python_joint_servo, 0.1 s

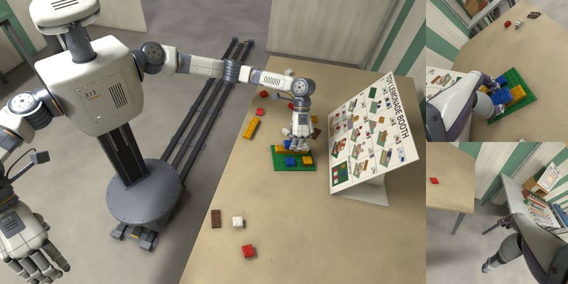R joints 76 59 -41 109 -112 100 -142, 539 -315 273, 0 0 -100, 100 0 0, 96, tips 15 -12 123, 21 106 124, 4 106 125, -13 107 122, -28 104 102. L joints 51 57 -31 62 89 -78 -50, 606 490 53, -1 -2 -100, -75 66 -1, 25, tips 15 -25 124, 23 -65 126, 6 -66 125, -10 -42 56, -22 -42 51. Torso joints 581. Base. Camera 922 -151 838, -52 40 -76, 64 77 -3
right.servo_j([1.328, 1.023, -0.708, 1.908, -1.951, 1.751, -2.484])
right.gripper.move(0.096)
right.move_thumb(0.015, -0.012, 0.123)
right.move_index(0.021, 0.106, 0.124)
right.move_middle(0.004, 0.106, 0.125)
right.move_ring(-0.013, 0.107, 0.122)
right.move_little(-0.028, 0.104, 0.102)
left.servo_j([0.893, 1.003, -0.533, 1.081, 1.560, -1.357, -0.875])
left.gripper.move(0.025)
left.move_thumb(0.015, -0.025, 0.124)
left.move_index(0.023, -0.065, 0.126)
left.move_middle(0.006, -0.066, 0.125)
left.move_ring(-0.010, -0.042, 0.056)
left.move_little(-0.022, -0.042, 0.051)
torso.move(0.581)
base.move(0.000, 0.000, 0.000)

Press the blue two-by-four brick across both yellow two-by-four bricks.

left.servo_j([0.895, 0.996, -0.535, 1.064, 1.553, -1.351, -0.879])
left.gripper.move(0.011)
left.move_thumb(0.019, -0.059, 0.111)
left.move_index(0.021, -0.046, 0.119)
left.move_middle(0.005, -0.050, 0.118)
left.move_little(-0.021, -0.042, 0.051)
